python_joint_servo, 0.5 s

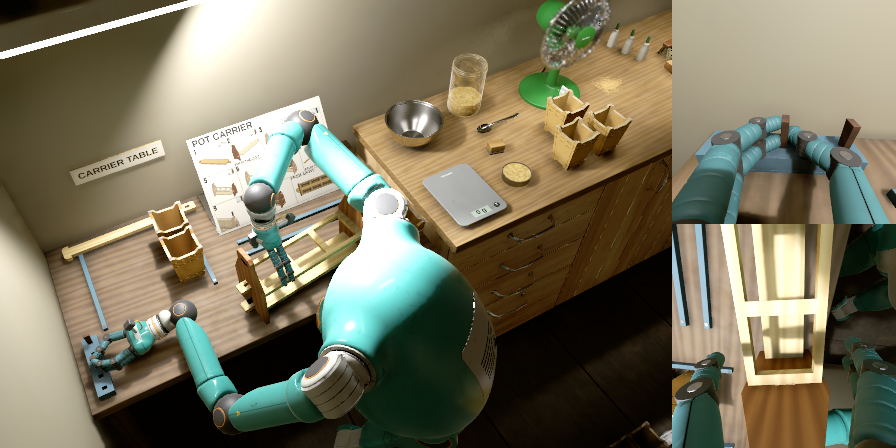R joints 120 63 -65 129 112 -94 -50, 349 -101 157, -2 0 -100, -82 58 1, 126, tips 0 -76 145, 12 74 147, -12 74 147. L joints 68 20 -34 78 138 93 -11, 701 229 44, 70 69 -16, 70 -71 1, 2, tips 0 11 145, 12 -8 146, -12 -9 147. Torso joints 390. Base. Camera -124 805 1443, 20 -63 -75, -96 -28 -2
right.servo_j([2.103, 1.101, -1.136, 2.250, 1.957, -1.643, -0.871])
right.gripper.move(0.126)
right.move_thumb(0.000, -0.076, 0.145)
right.move_index(0.012, 0.074, 0.147)
right.move_middle(-0.012, 0.074, 0.147)
left.servo_j([1.195, 0.355, -0.596, 1.359, 2.402, 1.617, -0.192])
left.gripper.move(0.002)
left.move_thumb(0.000, 0.011, 0.145)
left.move_index(0.012, -0.008, 0.146)
left.move_middle(-0.012, -0.009, 0.147)
torso.move(0.390)
base.move(0.000, 0.000, 0.000)

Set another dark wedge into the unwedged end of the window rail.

right.move_thumb(0.000, -0.076, 0.146)
right.move_middle(-0.012, 0.073, 0.147)
left.servo_j([1.207, 0.358, -0.583, 1.384, 2.407, 1.632, -0.225])
left.gripper.move(0.000)
left.move_thumb(0.000, -0.010, 0.134)
left.move_index(0.012, 0.007, 0.138)
left.move_middle(-0.012, 0.008, 0.139)
